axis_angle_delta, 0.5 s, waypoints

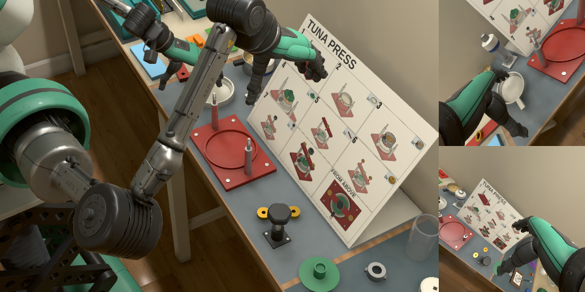R 401 -440 383, 0 0 -100, 100 0 0, 96, tips 15 -12 123, 21 106 124, 4 106 125, -13 107 122, -28 104 102. L 485 -43 51, 0 0 -100, -86 51 0, 96, tips 15 23 116, 22 -118 117, 4 -117 118, -13 -118 115, -28 -114 95. Base. Camera -121 -978 1041, 40 54 -74, 80 -60 -1

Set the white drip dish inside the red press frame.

right position: 0.0 0.0 0.0
left position: 5.0 -0.6 0.3; rotation: -0.04 -0.05 -1.00 10.3; thumb: 0.0 0.1 0.0; index: 0.0 0.0 0.0; middle: 0.0 0.0 0.0; ring: 0.0 0.0 0.0; little: 0.0 -0.2 -0.1
